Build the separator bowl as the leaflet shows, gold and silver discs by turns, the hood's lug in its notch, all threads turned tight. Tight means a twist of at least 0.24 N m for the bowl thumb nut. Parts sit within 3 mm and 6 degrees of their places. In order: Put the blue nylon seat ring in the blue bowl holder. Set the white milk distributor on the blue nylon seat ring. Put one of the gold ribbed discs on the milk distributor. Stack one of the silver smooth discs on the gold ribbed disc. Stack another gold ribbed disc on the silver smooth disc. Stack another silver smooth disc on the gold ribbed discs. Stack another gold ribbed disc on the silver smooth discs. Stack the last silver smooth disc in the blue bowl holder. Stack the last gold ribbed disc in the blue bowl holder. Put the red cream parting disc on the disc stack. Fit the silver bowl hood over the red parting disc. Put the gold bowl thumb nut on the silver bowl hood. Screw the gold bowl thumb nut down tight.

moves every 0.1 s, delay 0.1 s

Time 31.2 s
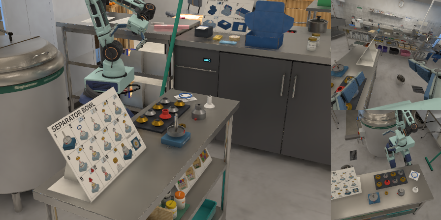C524 R447624737458538418412460526138e395571815

hold
R500498500
R500493500e500493500
R500486500e500484500
R500480500e500479500
R500475500e499479500
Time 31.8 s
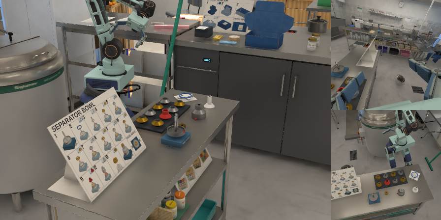C524 R447619737458538418412460526138e395568815

R500474500e498480500
R500477500e499480500
R500479500e500480500
R500480500e500480500
R500481500e501480500
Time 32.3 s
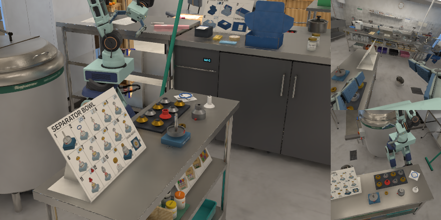C524 R447607737458539418412460526138e394556815

R500480500e501479500
R500481500e501479500
R500481500e501479500
R500481500e501480500
R500483500e501480500
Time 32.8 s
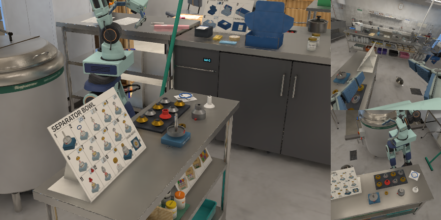C524 R447596737458538418412460526138e395545815

R500489500e502483500
hold
hold
hold
hold
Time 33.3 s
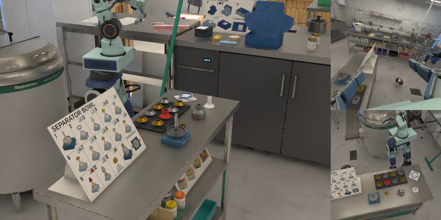C524 R447591737458538418412460526138e395538815

hold
hold
Re498500494
hold
hold
hold
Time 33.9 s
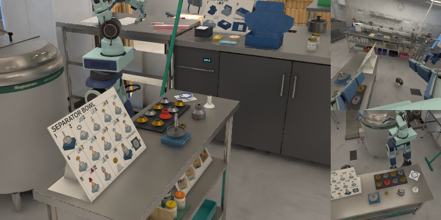C524 R447591736458538418412460526138e395539813

hold
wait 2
B499497500
B498492500
B496488500
B495484500
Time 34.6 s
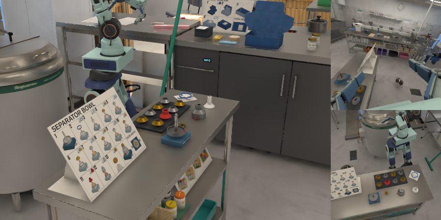C524 R446591736458538418412460526138e394538812

B494480500
B492477500
B491474501
B490470501
B490468500
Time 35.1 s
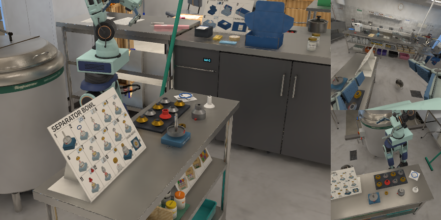C524 R440591725458538418412460526138e387538802

B489466500
B489465500
B489464501
B488462501
B488463500
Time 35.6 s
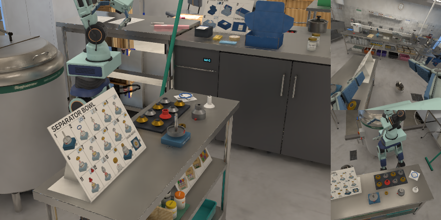C524 R430591710458538418412460526138e377539785

B488464500
B488464500
B489466500
B490468501
B491470501
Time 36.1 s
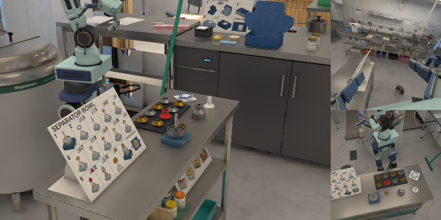C524 R418591690458539418412460526138e366539767

B491473500
B492476500
B493479500
B495483500
B496487500
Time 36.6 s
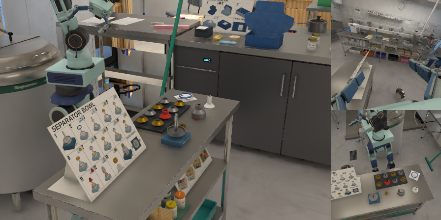C524 R410591678458539418412460526138e357539754

B497492500
B499496500
hold
hold
hold
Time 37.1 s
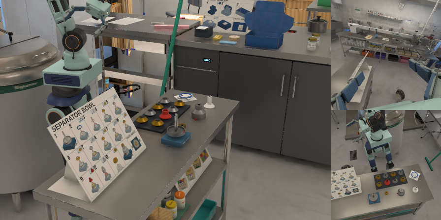C524 R408591674458539418412460526138e355539750

hold
hold
R501501500
R508504501501498500500
R517509502502495499496
